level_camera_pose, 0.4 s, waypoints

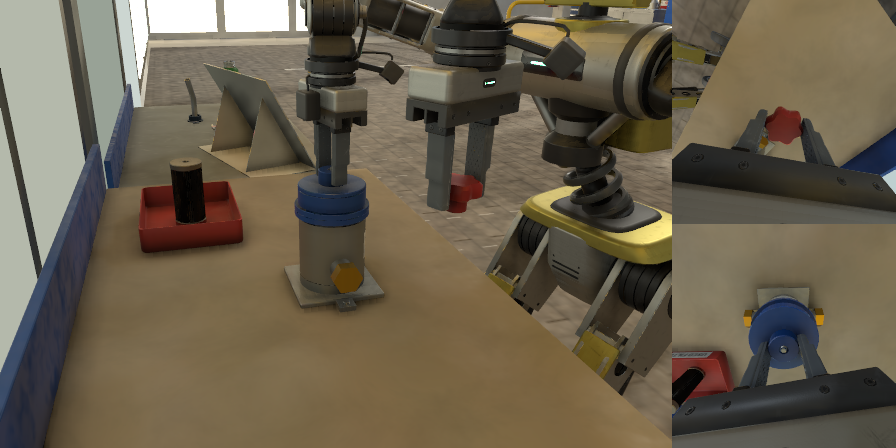R -5 241 773, 0 100 0, 46 0 -89, 37. L 119 187 539, 0 100 0, -75 0 -66, 45. Base. Camera 417, 0 38 92, 100 -1 0
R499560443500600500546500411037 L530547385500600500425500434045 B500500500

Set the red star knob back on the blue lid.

R499564443500600500547500412000 L530547385500600500425500434035 B499500500
